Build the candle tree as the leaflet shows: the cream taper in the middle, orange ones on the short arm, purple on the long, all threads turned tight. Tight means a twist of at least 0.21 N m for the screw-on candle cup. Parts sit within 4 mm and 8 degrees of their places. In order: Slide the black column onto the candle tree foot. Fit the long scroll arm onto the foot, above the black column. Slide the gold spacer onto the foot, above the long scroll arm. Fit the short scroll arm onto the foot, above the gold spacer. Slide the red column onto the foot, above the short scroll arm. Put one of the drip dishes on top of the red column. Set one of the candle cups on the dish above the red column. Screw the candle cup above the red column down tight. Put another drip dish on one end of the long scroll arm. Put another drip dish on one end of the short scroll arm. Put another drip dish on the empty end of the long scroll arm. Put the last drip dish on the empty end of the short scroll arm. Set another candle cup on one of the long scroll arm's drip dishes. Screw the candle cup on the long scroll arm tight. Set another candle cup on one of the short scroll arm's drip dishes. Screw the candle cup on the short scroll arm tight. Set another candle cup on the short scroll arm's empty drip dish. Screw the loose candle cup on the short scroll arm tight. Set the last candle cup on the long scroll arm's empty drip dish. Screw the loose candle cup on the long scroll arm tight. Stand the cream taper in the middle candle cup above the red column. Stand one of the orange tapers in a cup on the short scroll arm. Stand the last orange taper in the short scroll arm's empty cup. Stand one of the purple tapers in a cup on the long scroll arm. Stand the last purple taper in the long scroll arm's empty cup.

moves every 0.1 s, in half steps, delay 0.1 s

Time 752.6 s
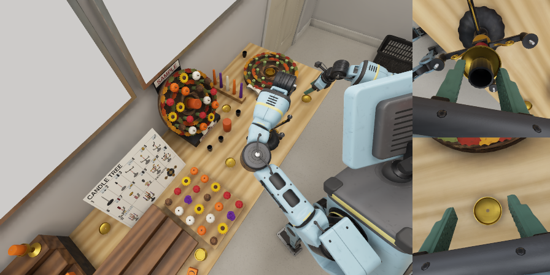C562 R622757451467591526562500578070e707706397 L558715384500600500493500600043e524675316

L500498500500398500500
L500498500500398500500
L498500501500396500500
L498500501500396500500
L500500500501398502500e501484497
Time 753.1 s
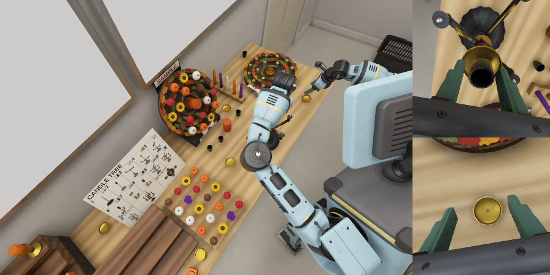C562 R622757451467591526562500578070e707705397 L557715384501600500413501549043e524674316

L502500499501398502500
L502500499500396500500
L500500500500396500500
L498500501500396500500
L500500500500396500500
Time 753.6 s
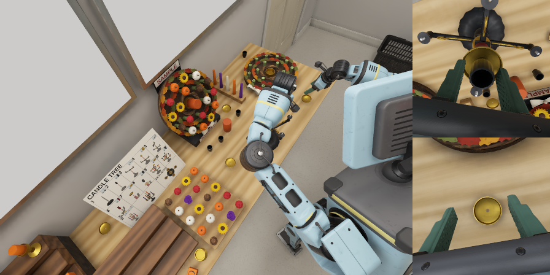C562 R622757451467591526562500578070e707705397 L557715384500600500411500455043e525671315

L500500500500398500500
L500500500500398500500
L500500500500396500500e503486497
L500500500500398500500
L500500500500398500500
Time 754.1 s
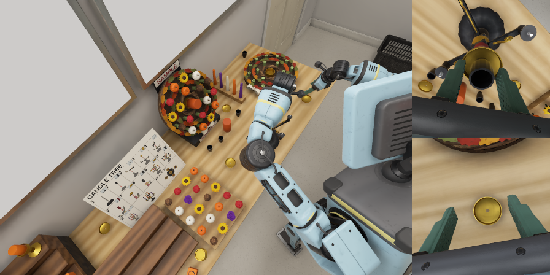C562 R622757451467591526562500578070e707706397 L557715384500600500498500400043e525667314

L500498500500398500500
L500500500500420500500
L500500500500462500500
hold
hold
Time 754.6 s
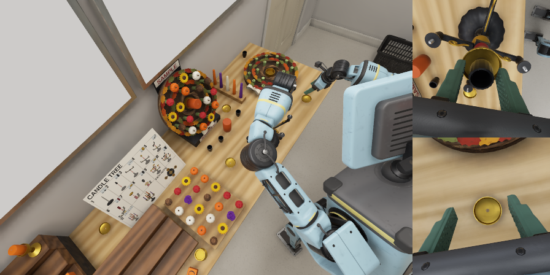C562 R622756451467591526562500578070e707706397 L557715384500600501552500414043e526665314

L500500500500500500460
L500500500500500500460
L500500500500500500461
hold
L500500500500524500500
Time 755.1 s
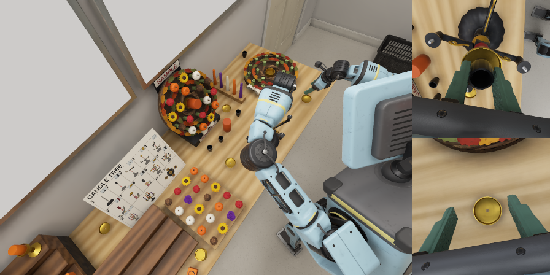C562 R622757451467591526562500578070e707706397 L557715384500600501552500414030e526665314

L500500500500570500500
L500500500500600500500
L500500500500608500500
L500500500500610500500e499508503
L500500500500610500500
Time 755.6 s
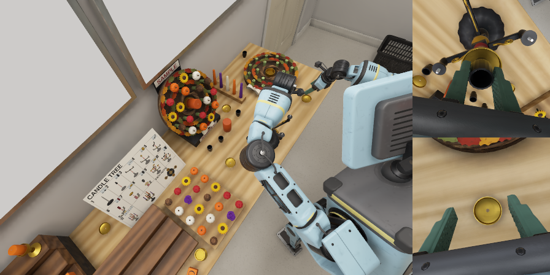C562 R622757451467591526562500578070e707706397 L557715384500600500468501405030e525668314

L501500502500610500500
L501502502500610500500
L501502502500610500500
L501502502500610500500
L501502502500610500500
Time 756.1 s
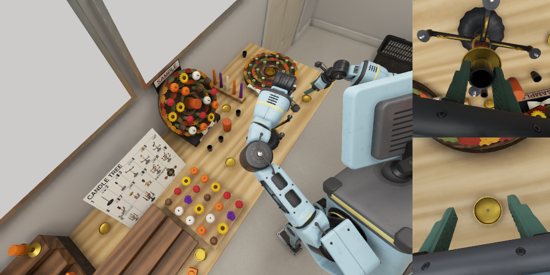C562 R622756451467591526562500578070e707706397 L557715384500600500405500470030e524671315

L501502502500610500500
L501502502500610500500
L501502502500610500500e501504502
L501502502500610500500
L503502501500610500500
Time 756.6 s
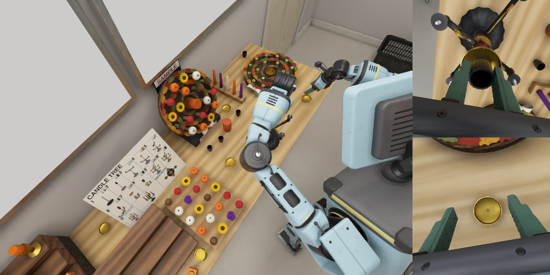C562 R622756451467591527562500578070e707706397 L557715384500600500427500568030e524673316

L503502501500610500500
L503502501499610498500
L503502501499610498500
L503502501500610500500
L503502501500610500500
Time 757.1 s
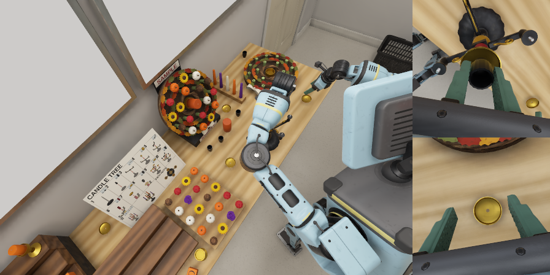C562 R622757451467591526562500578070e707706397 L557715384500600500531500595030e524676316

L503502501500610500500
L503502501500612500500
L502502499500612500500
L502504499500586500500
L502504499500542500500
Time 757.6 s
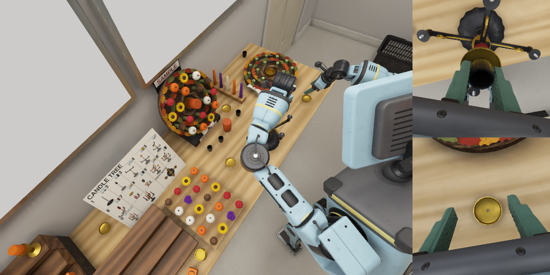C562 R622757451467591526562500578070e707706397 L557715384500600501594500533030e524678317

hold
hold
L501502502499502498515
hold
hold
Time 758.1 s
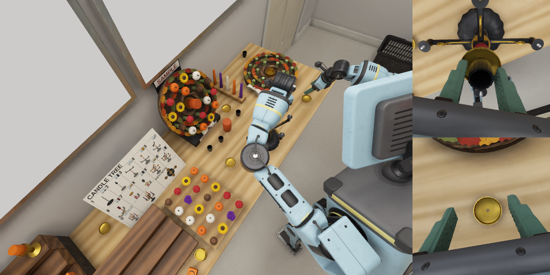C562 R622757451467591526562500578070e707706397 L557715385501600501597499523044e524678317

hold
R500502500 L499498498
R500510500 L499482498
R500522500 L497466499500496500500e506470500
R500536500 L489458494500484500500e498460490
R500542500 L476458483500468500503e491458482
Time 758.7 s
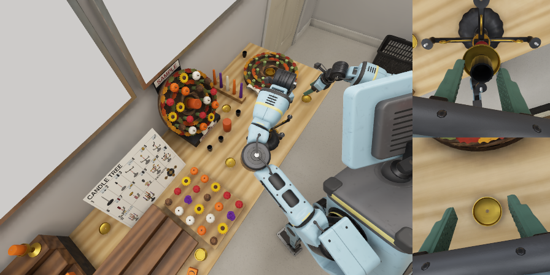C562 R622760451467591526562500578070e707707397 L557711384501600500597499525045e524675316

R498532501 L458464474498450501500e477466468
R498522501 L446476467498434501503e467484466
R500510500 L446500465500422500500e460498462
L446520465501416502503
L446538465498416501500
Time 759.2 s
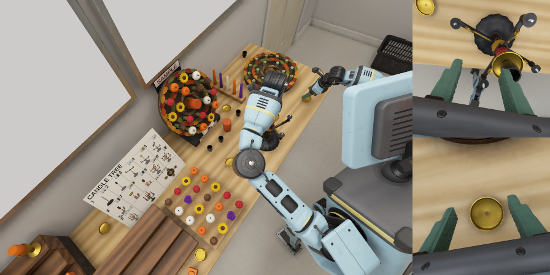C562 R622767451467591526562500578070e706710396 L544705376500600500567500575054e517669308

L449550468500416500503
L452560469500414500500
L452564469498414501500
L454566469498414501500
L454568469500414500505e470524460
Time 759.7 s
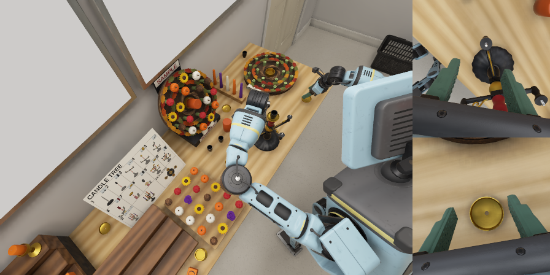C562 R622766451467591526562500578070e706710396 L531721367500600499491501600057e506675297

L454568469501416502500e473520457
L454568469501416502503
L454566471500414500500
L454574469498414501500
L452568471501414502500
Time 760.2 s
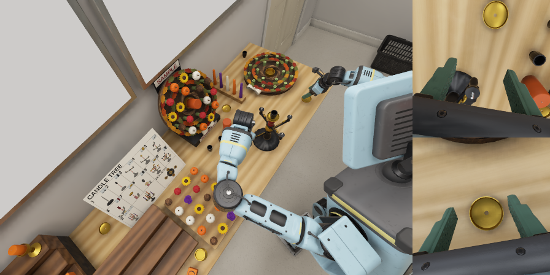C562 R622767451467591526562500578070e706709396 L518740359500600499421501561065e499683285

L454566471500418500504
L459558473500426500500e488518468
L468548478501438502500
L477534485501456502500
L486522492500474500500
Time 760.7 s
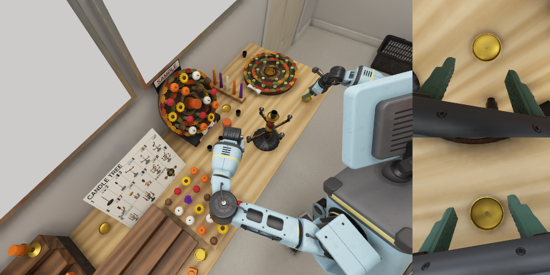C562 R622766451467591526562500578070e706709396 L507756352500600499400500497069e495689277

L494510496500488500500
hold
L500498500
hold
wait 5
R507508497
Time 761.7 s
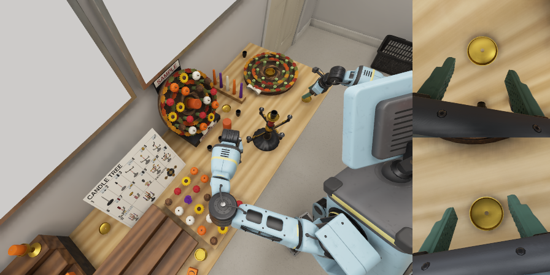C562 R622766451467591526562500578070e706709396 L505757351500600500401500489069e495691276

R513514495
R511526496
R506534498499498503500
R502540499
R500538500500500500500
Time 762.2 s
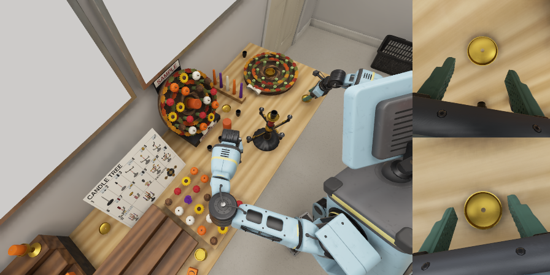C562 R624773450466591526562501579070e708711395 L505757351500600500401500489069e495691276

R498528501
R500518500
hold
R500502500
hold
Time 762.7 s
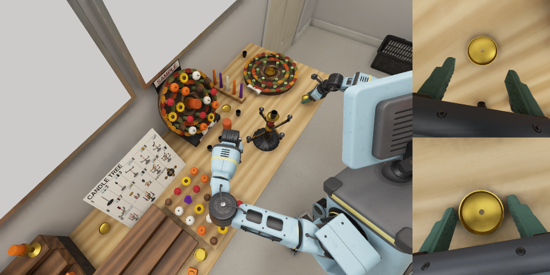C562 R624778450466591526562500579070e707714395 L505757351500600500401500489069e495691276

R500500500500500500460
R500500500500500500460
R500500500500500500460
R500500500500500500490
R500500500500500500490
R500500500500500500490
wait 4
R499482498
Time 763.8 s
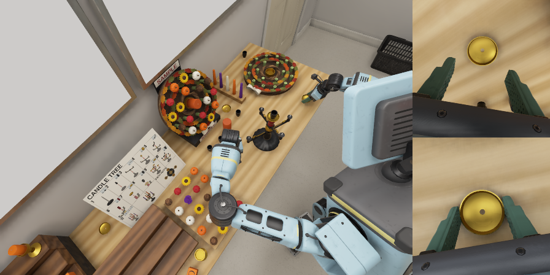C562 R624778450466591526562500579057e707714395 L505757351500600500401500489069e495691276

R496464495500498500500
R485450478500492500500
R470444456500484500500
R455434440500476500500
R446428429499472498500
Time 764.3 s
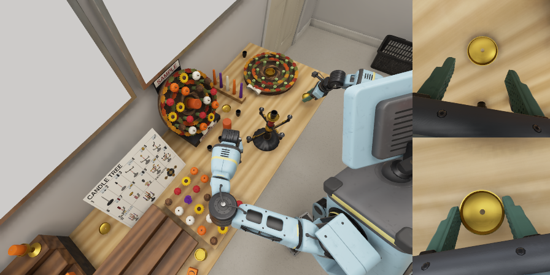C562 R620766444464590523555500584057e708711395 L505757351500600500401500489069e495691276

R444426423499470498500
R446426422498470501500e479472512
R446426422498470501500
R447428424500472500500
R450434433500474500500
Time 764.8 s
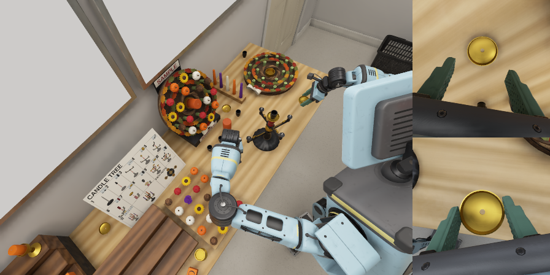C562 R605746422460591512529500596057e703704398 L505757351500600500401500489069e495691276

R459446445498478501500
R472464461498486501500
R484478476500492500500
R493490488500496500500
hold
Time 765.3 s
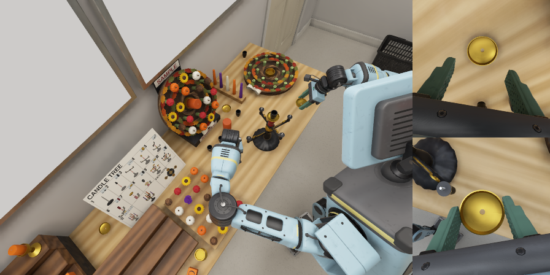C562 R597735411458591506515500599057e696700400 L505757351500600500401500489069e495691276

hold
R492502495
R481504484
R464508469
R452512459
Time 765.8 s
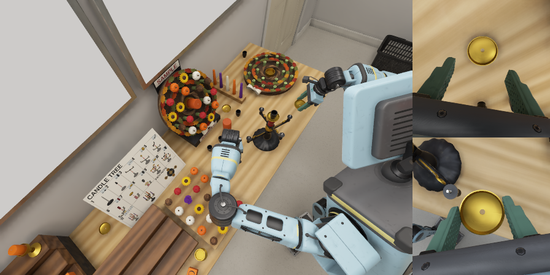C562 R594735408458591506515500599057e694700401 L505757351500600500401500489069e495691276

R452514459
R460514464
R473512476e475498501
R484508487
R492502495 L500500500
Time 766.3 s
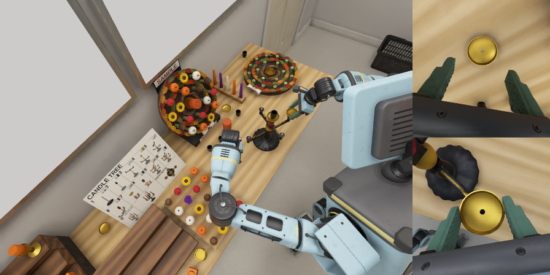C562 R583739399458591506515500599057e683701401 L505758351500600500401500489069e495691276

hold
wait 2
R502502499
R501504497
R501506497
R500508500
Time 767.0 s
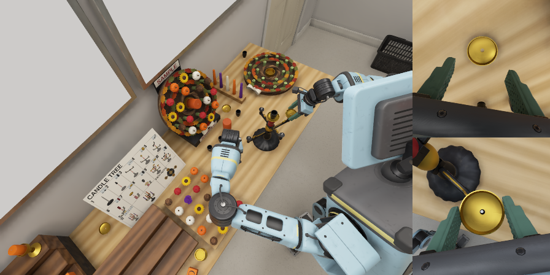C562 R583739398458591506515500599057e682702401 L505758351500600500401500489069e495691276

R500510500
R500512500
R500512500
R500510500
R500508500
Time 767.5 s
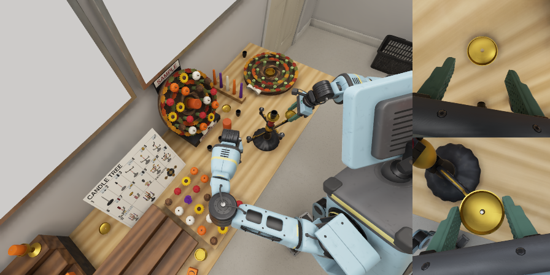C562 R583742398458591506515500599057e682703401 L505758351500600500401500489069e495691276

hold
hold
hold
R500500500500500500513
hold
hold
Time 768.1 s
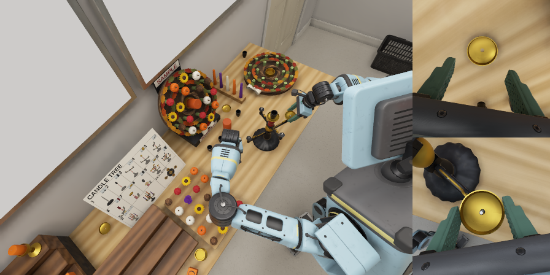C562 R583743398458591506515500599057e682703401 L505758351500600500401500489069e495691276

hold
R504492500 L500506500
R510478498 L500516500
R520454501500502500500 L499528498
R527428504500510500500 L499538498
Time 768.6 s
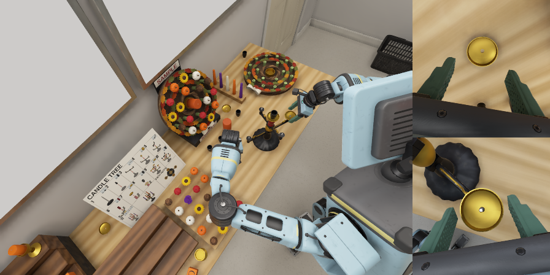C562 R584740398458591506515500599070e684701401 L505760351500600500401500489069e495692276

R532408511500516500500 L499538498500498500500
R534398515500522500500 L500526500
R534396517499524498500 L500514500
R534398517499524498500 L500506500
R530406516500524500500e505444496
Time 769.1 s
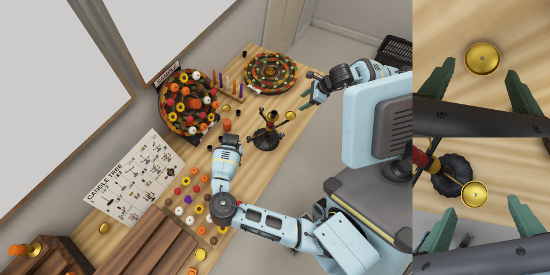C562 R593713402460591514533500594070e688688401 L505767351500600499401500488069e495695276

R525418514500520500500
R519440510500514500500
R513462506500510500500
R506480504
R501492502
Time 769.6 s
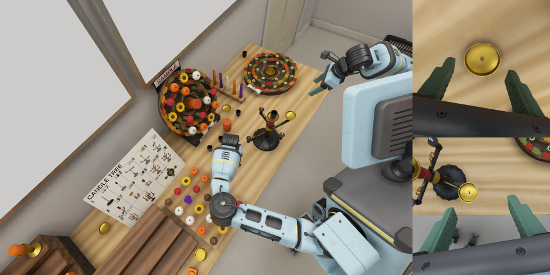C562 R599697405462591519546500589070e689680401 L505767351500600499401500488069e495695276

hold
hold
L498512501
L497526499503500501500
L499538498e501510504
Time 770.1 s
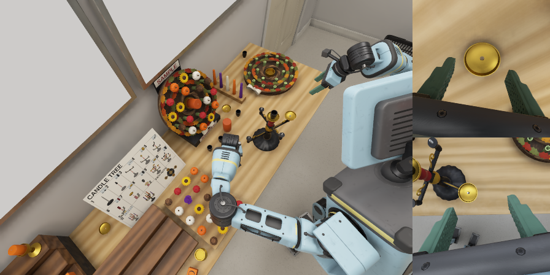C562 R599696405462591520546500589070e689680401 L505768351500600500401500488069e495696277

L500544500
L501536502
L500524500
L500512500
hold
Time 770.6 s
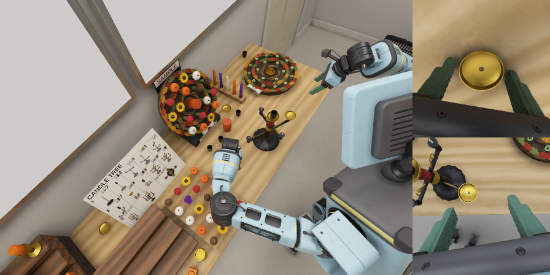C562 R599696405462591520546500589070e689680401 L505777351500600501401500488069e495699278

hold
L500498500500500500460
L500498500500500500460
L500500500500500500460
L500500500500500500490
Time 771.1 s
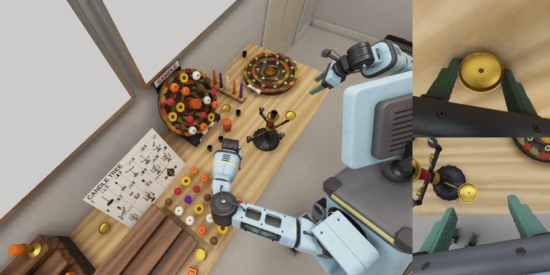C562 R599696405462591520546500589070e689680401 L505778351500600501401500488056e496699278

L500500500500500500490
L500500500500500500490
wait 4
L500482500
L506464498
L526448494500504500500
L548440486500508500500
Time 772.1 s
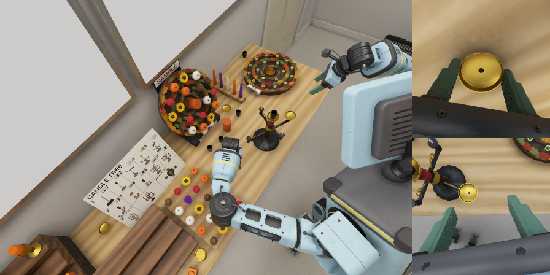C562 R599696405462591520546500589070e689680401 L506773350500600501401500489056e495698277

L568428482500510500500
L580424480497510499500
L585420486497512499500e504458511
L585418499499512498500
L582418513499512498500
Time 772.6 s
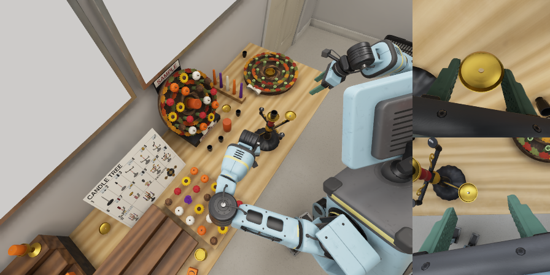C562 R599696405462591520546500589070e689679400 L526752346500600501400500499056e495689275

L580418525497512499500
L578418534498512501500
L575422539500512500500
L565432539499512498500e537458556
L553442537499510498500
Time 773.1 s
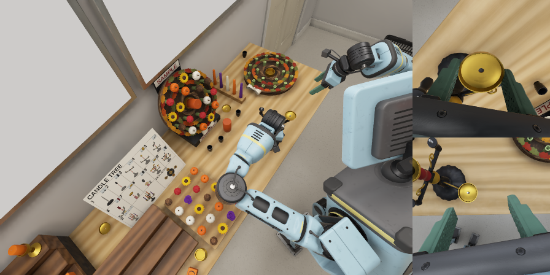C562 R599696405463591520546500589070e689679401 L548730354500600500401500510056e502678290

L536460527500506500500
L521476515
R500500500 L509490507
hold
hold
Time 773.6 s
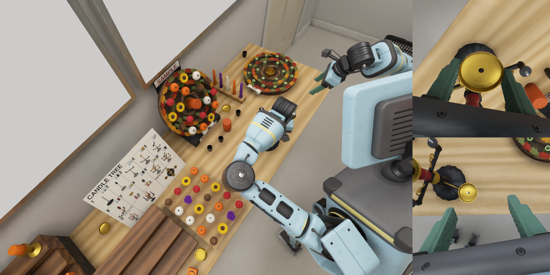C562 R599696405462591520546500589070e689680401 L555722360500600499401500514056e508672298

L508502503
L516502509
L530504516500502500500
L540506521
L541508518502500499500
L534508517
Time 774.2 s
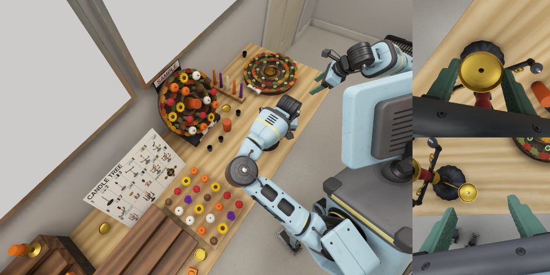C562 R599696405463591520546500589070e689680401 L561723363500600499401500515056e512672303

L521508511
L513508506
L505504502
hold
L500500500
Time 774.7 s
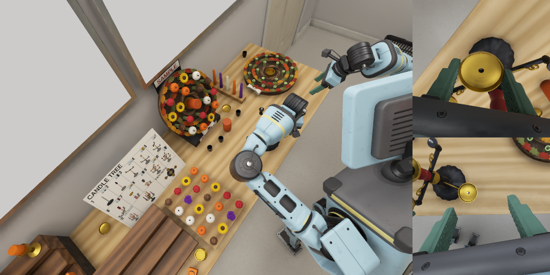C562 R599696405462591520546500589070e689680401 L567725365501600500401501515056e515673307

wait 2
L500502500
L501504502
L501506502
L500508500
L499510498
L500512500
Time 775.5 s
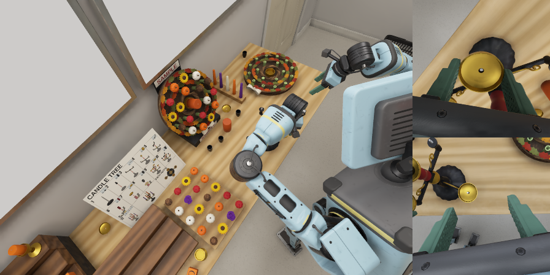C562 R599696405462591520546500589070e689680401 L567727366501600500401501515056e515674307

L500512500
L500510500
hold
hold
hold
L500500500500500500514
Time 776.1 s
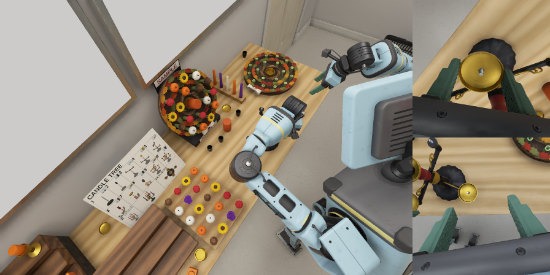C562 R599696405462591520546500589070e689680401 L567729366501600500401501515056e515675308

hold
hold
hold
L500492500
L500474500
L491460499501498502500
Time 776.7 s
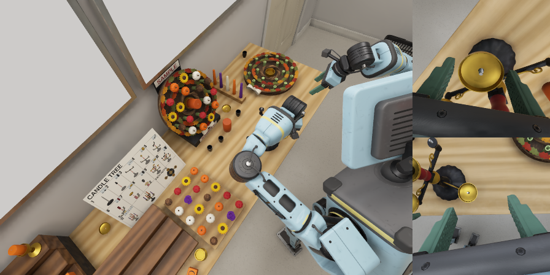C562 R599696405462591520546500589070e689680401 L567728366501600500401501515070e515675308

L473454498501494502500
L452460493500490500500
L432472490500486500500e472488461
L419498491500484500500e466500455
L410528490500480500500e464514456
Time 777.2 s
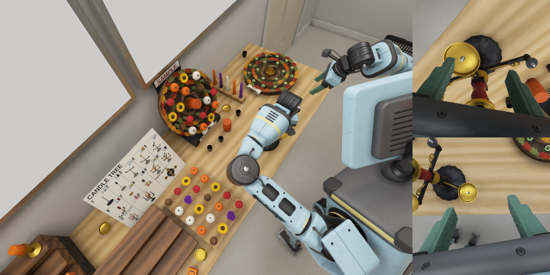C562 R599696405462591520546500589070e689680401 L557718364500600501400500507070e511670302

L412548489500478500500
L427554490500482500500
L448548492498486501500
L468532495501492502500
L484518498501496502500
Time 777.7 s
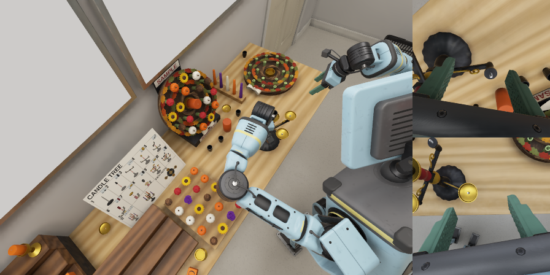C562 R599696405462591520546500589070e689680401 L536729362500600500400500490070e503676292

R500500500 L494506500
hold
hold
hold
hold
B501503502
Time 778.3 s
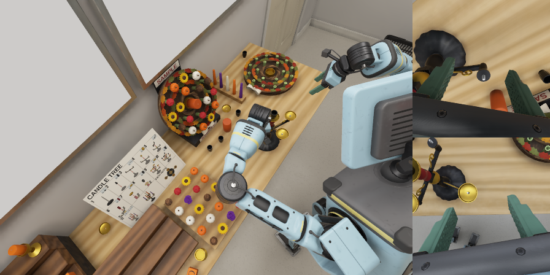C562 R599696405462591520546500589070e689680401 L534731361499600501401500489070e502678291

B503507504
B505511506
B506515508
B507518510
L499500498 B508521512
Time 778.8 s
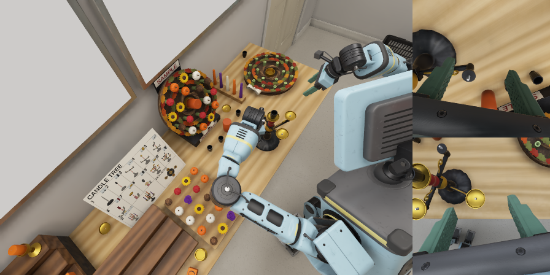C562 R590696403462591519544500590070e682680401 L526731358499600500401499486070e497677287

B510524513
B511527515
B512529517
B512531518
B513533518
